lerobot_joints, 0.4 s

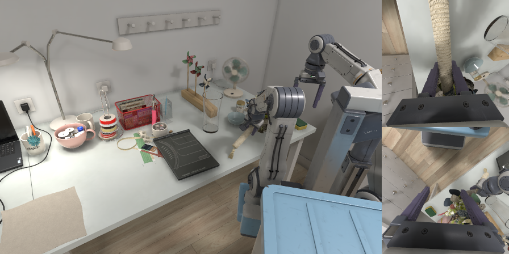R joints -39 15 56 0 109 39, 577 57 320, 0 0 -100, 0 100 0, 80. L joints 11 -6 133 9 22 -50, 656 244 98, 51 4 -86, 44 85 30, 29. Torso joints 476. Camera -403 326 786, 82 17 -55, 22 -98 1
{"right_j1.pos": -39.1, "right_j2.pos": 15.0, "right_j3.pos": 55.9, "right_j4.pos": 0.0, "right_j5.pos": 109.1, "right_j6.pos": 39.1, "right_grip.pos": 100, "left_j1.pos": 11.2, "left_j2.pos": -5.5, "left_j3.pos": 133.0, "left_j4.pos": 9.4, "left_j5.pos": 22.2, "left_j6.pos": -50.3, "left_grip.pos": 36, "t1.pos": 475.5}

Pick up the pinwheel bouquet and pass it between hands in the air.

{"right_j1.pos": -39.1, "right_j2.pos": 15.0, "right_j3.pos": 55.9, "right_j4.pos": 0.0, "right_j5.pos": 109.1, "right_j6.pos": 39.1, "right_grip.pos": 100, "left_j1.pos": 2.0, "left_j2.pos": 5.6, "left_j3.pos": 128.0, "left_j4.pos": -11.0, "left_j5.pos": 19.4, "left_j6.pos": -24.5, "left_grip.pos": 0, "t1.pos": 475.6}
